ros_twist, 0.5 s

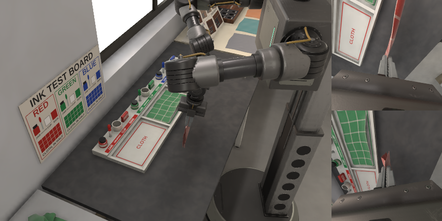R 386 -67 163, 14 -2 -99, -98 13 -14, 2. L 411 121 164, 14 -2 -99, -98 13 -14, 2. Base. Camera 437 1112 1075, 5 -76 -65, -100 -7 0

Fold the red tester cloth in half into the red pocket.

right_twist: {linear: {x: 0.133, y: 0.038, z: -0.001}, angular: {x: -0.04, y: -0.22, z: -0.12}}
right_gripper: {position: 0.001}
left_twist: {linear: {x: 0.155, y: 0.033, z: 0.000}, angular: {x: -0.03, y: -0.23, z: -0.12}}
left_gripper: {position: 0.001}
cmd_vel: {linear: {x: 0.000, y: 0.000}, angular: {z: 0.000}}
